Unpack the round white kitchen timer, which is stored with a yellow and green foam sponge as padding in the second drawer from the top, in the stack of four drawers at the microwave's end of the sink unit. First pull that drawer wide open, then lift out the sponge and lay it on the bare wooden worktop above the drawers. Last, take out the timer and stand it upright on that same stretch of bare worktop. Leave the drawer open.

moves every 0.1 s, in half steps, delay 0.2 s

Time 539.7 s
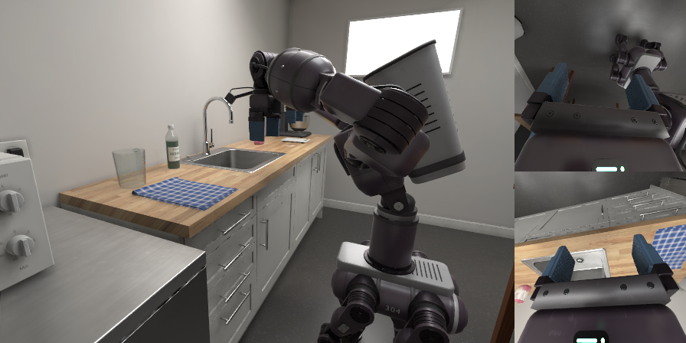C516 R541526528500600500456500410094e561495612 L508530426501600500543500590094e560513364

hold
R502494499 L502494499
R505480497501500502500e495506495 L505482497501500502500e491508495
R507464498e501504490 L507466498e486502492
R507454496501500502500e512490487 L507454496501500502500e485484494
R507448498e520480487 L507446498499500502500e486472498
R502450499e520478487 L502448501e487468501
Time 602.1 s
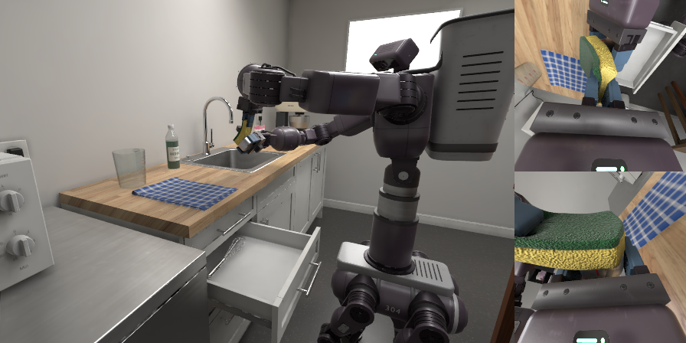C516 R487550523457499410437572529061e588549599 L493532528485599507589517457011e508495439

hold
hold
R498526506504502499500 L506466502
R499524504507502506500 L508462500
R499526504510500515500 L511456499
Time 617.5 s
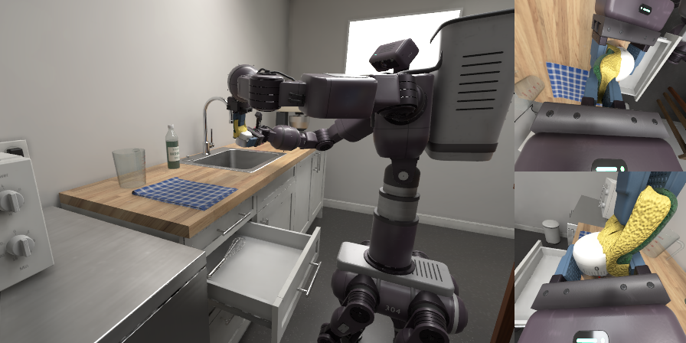C516 R484544526453498412420457543063e589556594 L484532533495598517589512455012e507499441

L481474509
hold
hold
R521520477510492509500 L478472511
L474470512
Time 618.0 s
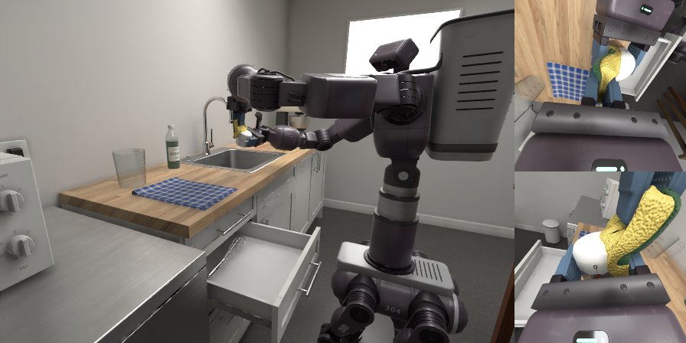C516 R484544526453498411420457543062e589556593 L484531533495598517589513455012e507499441

R521520477510494511500 L472468513
R521520477511492511500 L469464514
R523522477511492511500 L469464514
L470466513
hold
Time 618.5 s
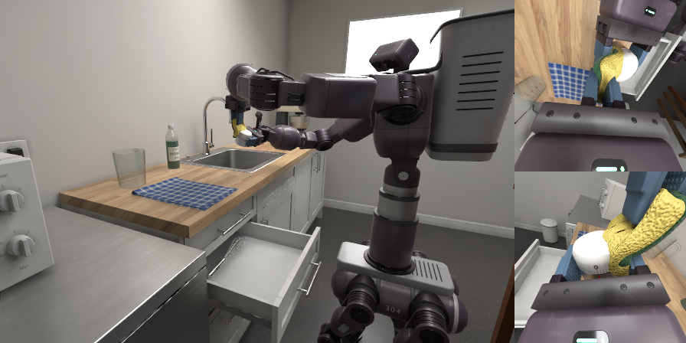C516 R484543527453498412422455543063e589556593 L482530534495599516589512455012e507498443

R524524473
hold
L477470508
hold
hold
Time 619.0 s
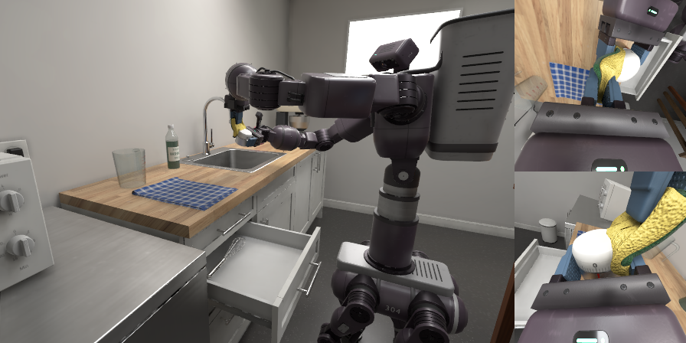C516 R484543527452497412422455543063e589556593 L481530534495599516589512455012e507498444

hold
hold
hold
hold
hold
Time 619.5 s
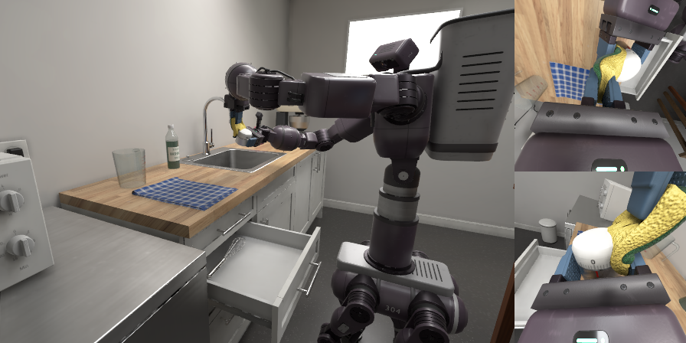C516 R484543527452497412422455544063e589556593 L481530534495599516589512455012e507498444

hold
hold
hold
hold
hold
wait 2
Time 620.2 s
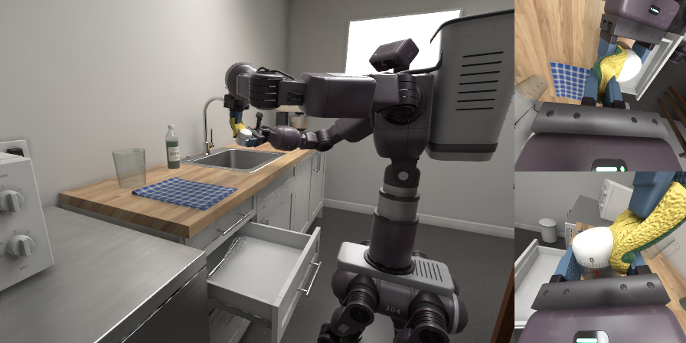C516 R484544527452497412422455544063e589556593 L481529534495599516589512455012e507498444

hold
hold
hold
hold
hold
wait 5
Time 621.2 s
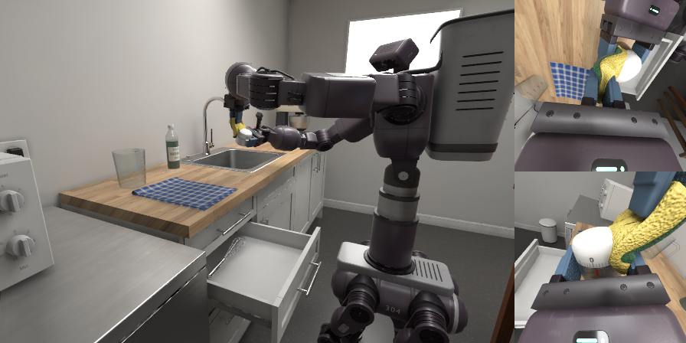C516 R484544527452497412422455543063e589556593 L481529534495598516589512455012e507498444

hold
hold
hold
hold
hold
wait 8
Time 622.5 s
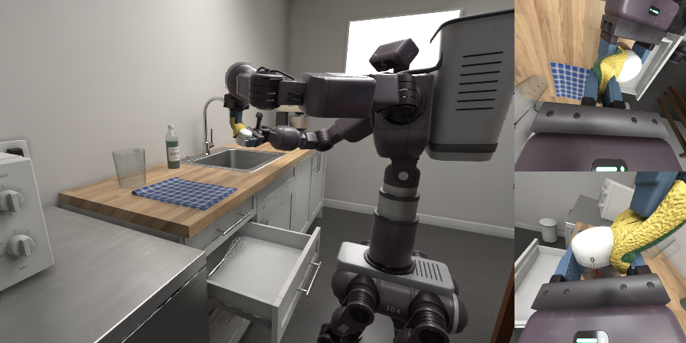C516 R484544527453498412422455543063e589556593 L481529534495598517589512455012e507498444

hold
hold
hold
hold
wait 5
L491484504
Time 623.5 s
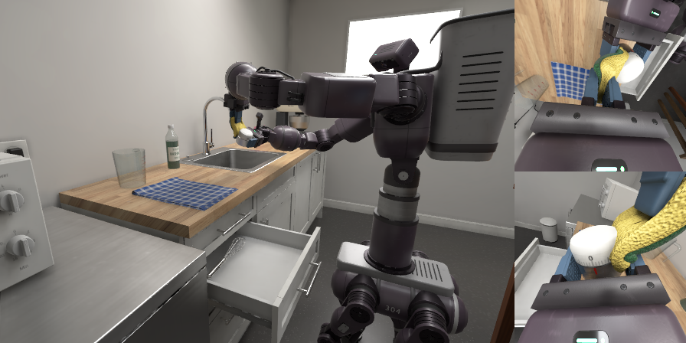C516 R485544526453498412422454542063e589556593 L481529534494598517589513455011e507497444

L500492500
L512502495
L521512491e501512473
L521514491e500510475
L516512494e500508484
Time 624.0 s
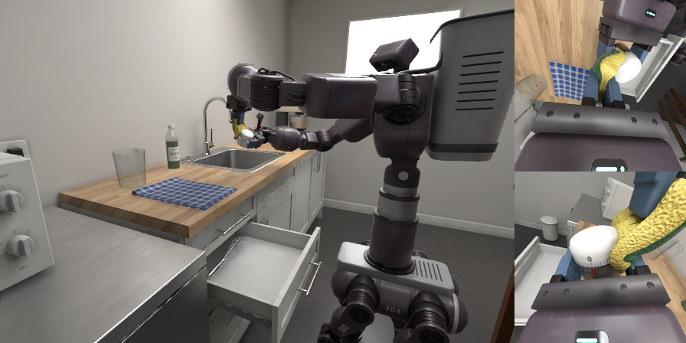C516 R486546525455499411422452540063e590557593 L485531532492598519589516457011e508499439

L509510498e500506492
Le501504498
Le500502500
Le499502502
Le500502500
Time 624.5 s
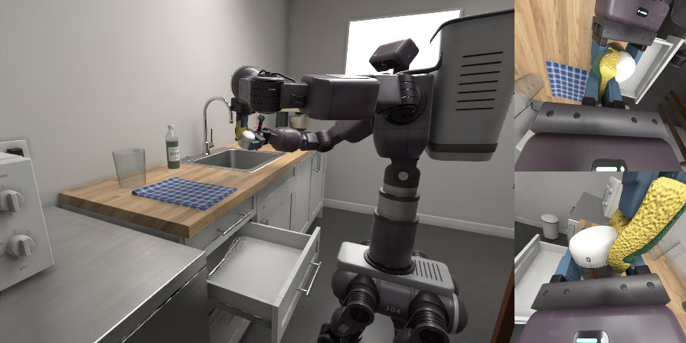C516 R486546525455500411422451539063e590557593 L487533531491598520589517457011e508500437

Le500502500
Le500502500
Le500502500
Le500502500
Le500502500
Le500502500
Le500502500
Le500502500
Le500502500
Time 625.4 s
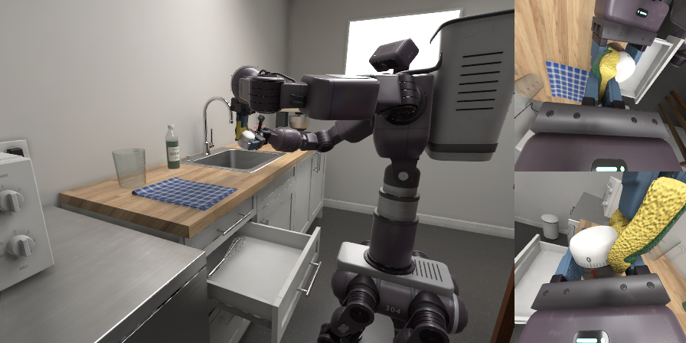C516 R486547525455500411422451539062e590557593 L487533531491598520589517457011e508500437

Le500502500
Le500502500
Le500502500
Le500502500
Le500502500
Le500502500
Le500502500
Le500502500
Le500502500
Le500502500
Le500502500
Le500502500
Le501502498
Le501502498
Le500502500
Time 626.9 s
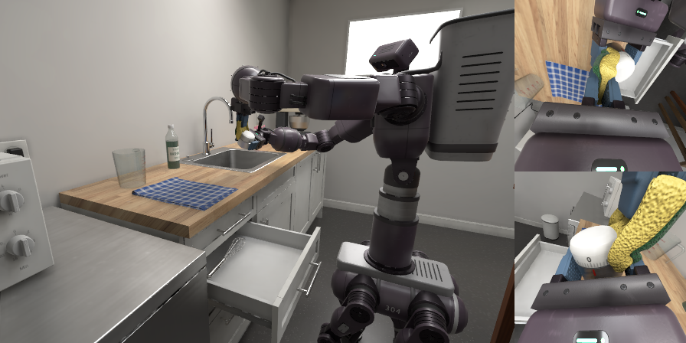C516 R486547525455500411422452539061e590557593 L487533531491598520589517457011e508500437

Le500504500
Le500502500
Le500502500
Le501502498
R505496491 Le501502498
Le500502500
Le500502500
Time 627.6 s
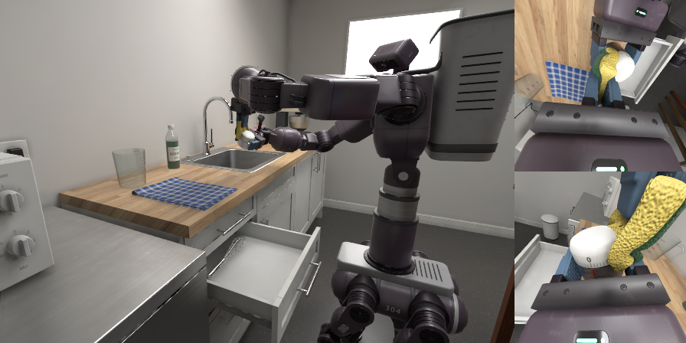C516 R486546525455500411422452540061e590557593 L487533531491598520589517457011e508500437

Le500502500
Le500502500
Le501504498
Le501504498
Le500502500
Le500502500
Le501502498
Le501502498
Le500502500
Le500502500
Le500502500
Le500502500
Le500502500
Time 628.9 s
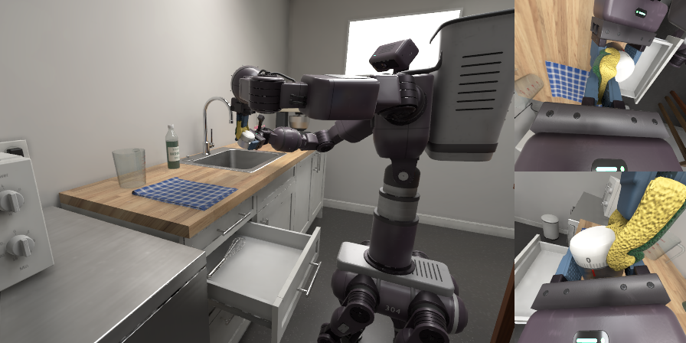C516 R486546525455500411422452540061e590557593 L487533531491598520589517457011e508500437

Le500502500
Le500502500
Le500502500
Le500502500
Le500502500
Le500502500
Le500502500
Le500502500
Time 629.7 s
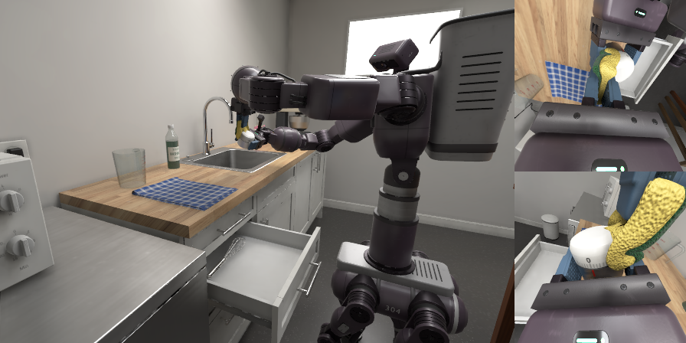C516 R486546525455500411422452540061e590557593 L487533531491598519589516457011e508500437

Le500502500
Le500502500
Le500502500
Le500502500
Le500502500
Le500502500
Le500502500
Le500502500
Le500502500
Le500502500
Le500502500
Le500502500
Le500502500
Le500502500
Le500502500
Le500502500
Le500502500
Le500502500
Le500502500
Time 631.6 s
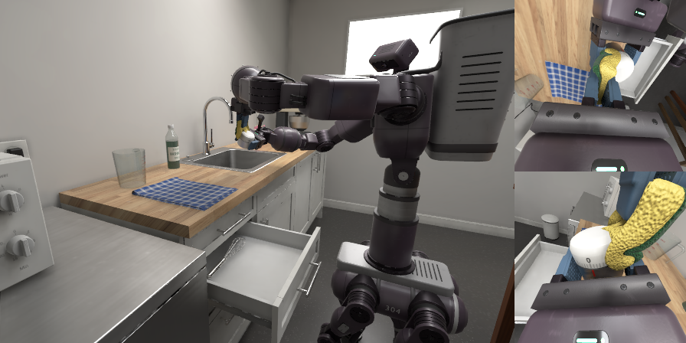C516 R486546525455500411422452539061e590557593 L487533531491598519589516457011e508500437

Le500502500
Le500502500
Le500502500
Le500502500
Le500502500
Le500502500
Le500502500
Le500502500
Le500502500
Le500502500
Le500502500
Le500502500
Le500502500
Le500502500
Le500502500
Le500502500
Le500502500
L495502503e501502498
Le501502498
Le500502500
Le500502500
Le500502500
Le500502500
Le500502500
Le500502500
Le500502500
Le500502500
Le500500500
Le500500500
Le500502500
L499504502e501504498
L502506499e502504494
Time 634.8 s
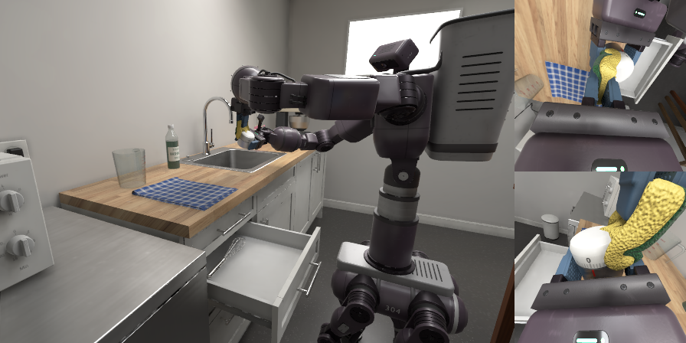C516 R486546525455500411422452539061e590557593 L487533531492598519589516457011e508500437

L505506497e502504494
L507506498e500504494
Le499504496
Le501502498
Le501502498
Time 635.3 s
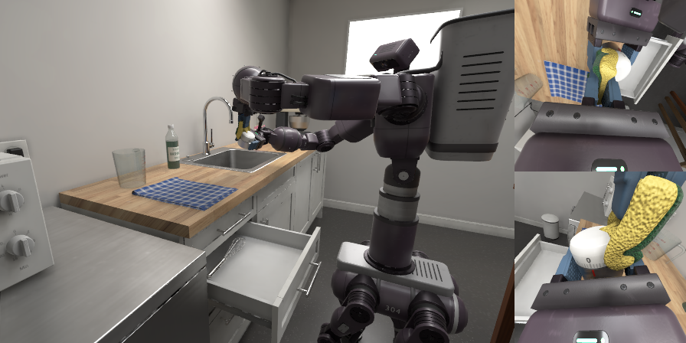C516 R486547524455500411422452539061e590557593 L489533530491598520589517457011e508501436

Le500502500
Le500504500
L497506503e500502500
Le500504500
Le500502500
